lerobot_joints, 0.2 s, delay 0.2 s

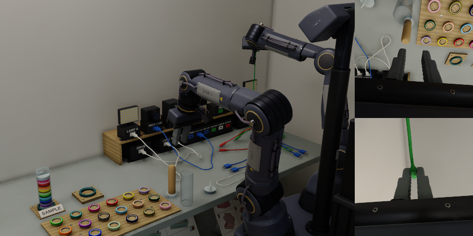R joints -33 21 -20 63 -71 69 66, 597 -336 1240, 60 -69 -41, 75 66 0, 9. L joints -1 -18 4 108 -20 74 4, 337 290 1047, 31 -1 -95, 1 100 0, 25. Torso joints 398. Base. Camera -702 1105 1593, 74 -58 -34, -61 -79 0
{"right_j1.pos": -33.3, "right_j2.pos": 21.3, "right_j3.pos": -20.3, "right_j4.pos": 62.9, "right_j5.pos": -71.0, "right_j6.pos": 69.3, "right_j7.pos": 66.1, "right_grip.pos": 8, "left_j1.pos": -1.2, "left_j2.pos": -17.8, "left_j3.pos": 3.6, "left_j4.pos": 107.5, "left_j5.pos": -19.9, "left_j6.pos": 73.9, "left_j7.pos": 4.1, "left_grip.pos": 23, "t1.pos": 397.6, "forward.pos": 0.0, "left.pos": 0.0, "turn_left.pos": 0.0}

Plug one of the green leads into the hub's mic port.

{"right_j1.pos": -43.0, "right_j2.pos": 20.4, "right_j3.pos": -18.6, "right_j4.pos": 58.6, "right_j5.pos": -79.8, "right_j6.pos": 71.4, "right_j7.pos": 63.0, "right_grip.pos": 0, "left_j1.pos": -1.2, "left_j2.pos": -17.7, "left_j3.pos": 3.5, "left_j4.pos": 107.5, "left_j5.pos": -19.9, "left_j6.pos": 73.9, "left_j7.pos": 4.0, "left_grip.pos": 23, "t1.pos": 397.7, "forward.pos": -0.1, "left.pos": 0.2, "turn_left.pos": 0.0}
